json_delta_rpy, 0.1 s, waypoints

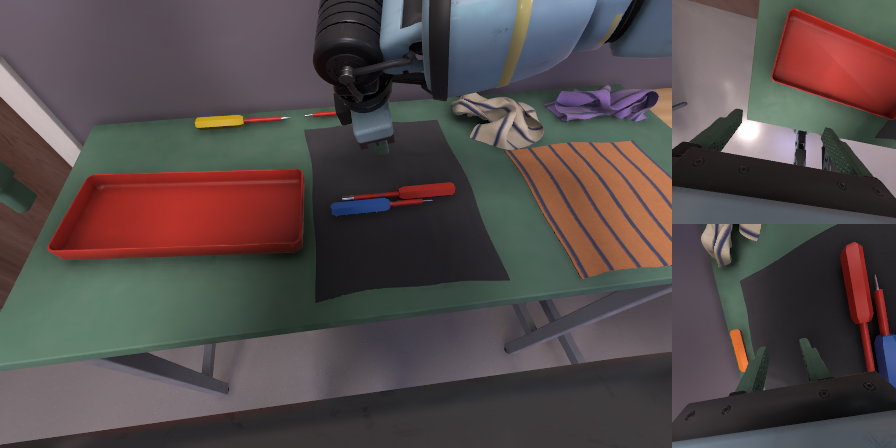R 598 -127 56, 35 -32 -88, -93 0 -37, 44. L 415 311 174, 0 0 -100, 0 -100 0, 110. Base. Head -7 56. Camera 214 -9 379, 55 -7 -83, -12 -99 0

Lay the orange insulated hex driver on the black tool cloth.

{"right": {"position": {"x": 59.0, "y": -6.2, "z": -3.2}, "rotation": {"roll": -1.1, "pitch": -0.6, "yaw": 0.0}}, "left": {"position": {"x": -0.1, "y": -0.1, "z": 0.1}, "rotation": {"roll": -0.1, "pitch": 0.0, "yaw": 0.0}}, "base": {"forward": 0.4, "left": 0.5, "turn_left": 0.0}, "head": {"pan": 0.4, "tilt": -0.2}}
